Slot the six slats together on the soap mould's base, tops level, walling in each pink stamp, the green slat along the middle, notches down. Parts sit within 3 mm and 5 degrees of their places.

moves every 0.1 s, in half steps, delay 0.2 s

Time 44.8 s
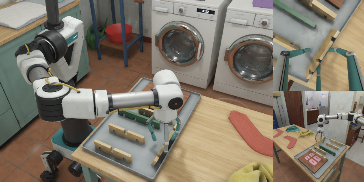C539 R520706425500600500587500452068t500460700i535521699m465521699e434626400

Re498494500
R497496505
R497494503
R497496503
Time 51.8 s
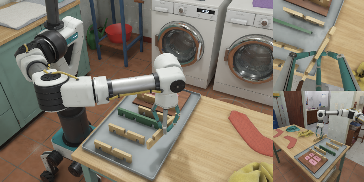C539 R521691429500600500572500431008t500484700i507505699m495504700e436618403

R509496590496632499500e542480536
R509498590498632498500e543474540
R508498588498632500500
R508498588498632500500
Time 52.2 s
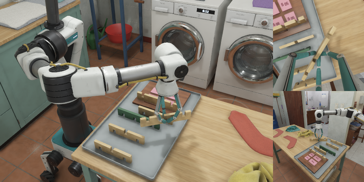C539 R523690443500600497511497401008t500484700i507505699m495504700e442614408

R510498588498632502500
R510496588497632503500
R510496588497632503500e543486550
R508498588499632504500e539482551
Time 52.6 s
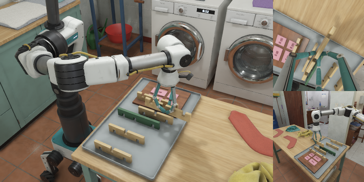C539 R525691457497600497440496420008t500484700i507505699m495504700e449610415

R508498586499632504500
R508498586501632504500
R508498586501632504500
R510498584501632504500
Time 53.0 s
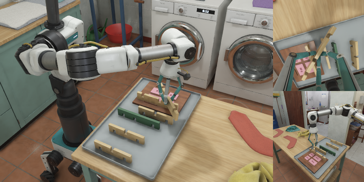C539 R526690471493600499402493484008t500484700i507505699m495504700e456607424

R510498584501632504500
R508496586502632502500
R506498587502632502500e510472537
R506498585504634501500e508466539
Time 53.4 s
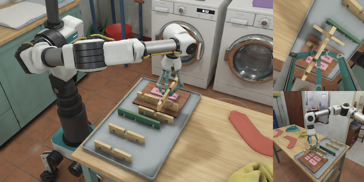C539 R528690486492600505418491556008t500484700i507505699m495504700e461605431

R504498587504632501500e508460545
R506504585504628501500
R504514579504620501500
R503534565504600499500
